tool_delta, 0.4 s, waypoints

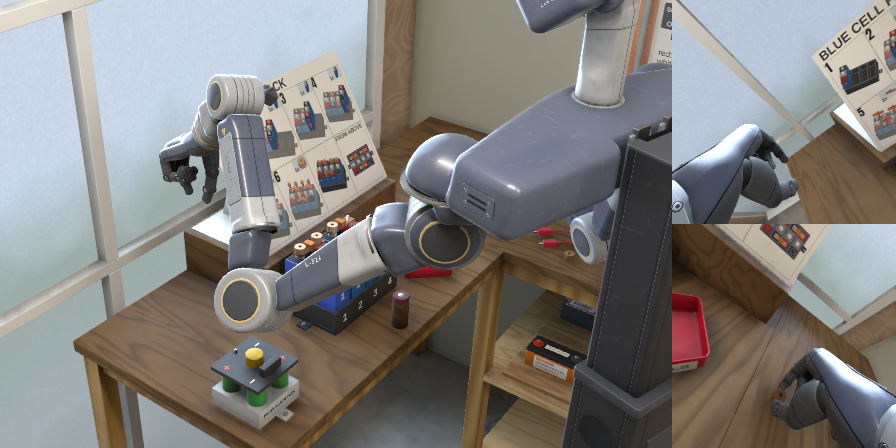R 298 1063 1782, 0 100 0, -74 0 67, 7, tips 15 30 124, 16 60 126, 7 44 65, -10 41 57, -21 41 52. L -222 761 1344, 0 100 0, 78 0 -62, 14, tips 15 -26 125, 15 -67 125, 6 -44 74, -10 -40 66, -22 -39 59. Base. Camera 1085, 1 52 85, 100 -1 0

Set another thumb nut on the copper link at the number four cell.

R510503440500500499493t501512496i502488496m500501497r499503498l500501499 L500500500t500500500i500500500m500500500r500500500l500500499 B500500500
